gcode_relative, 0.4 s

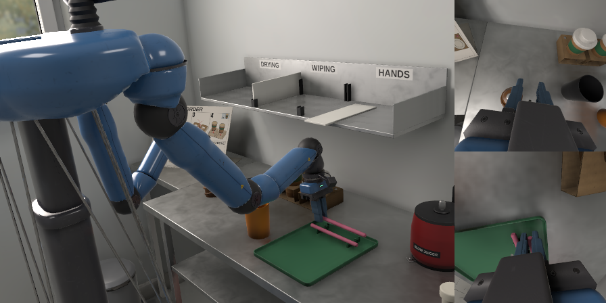R 615 -153 39, 0 -16 -99, 100 0 0, 11. L 536 295 164, 68 -9 -73, -13 -99 1, 31. Base. Camera -349 -1077 724, 54 78 -31, 80 -59 -10

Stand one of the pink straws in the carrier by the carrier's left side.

T1 G91 G1 X2.3 Y2.4 Z7.1 A-0.3 B-5.5 C-0.8 S7.1
T2 G91 G1 X81.2 Y-11.3 Z-14.5 A0.3 B7.5 C12.7 S30.8
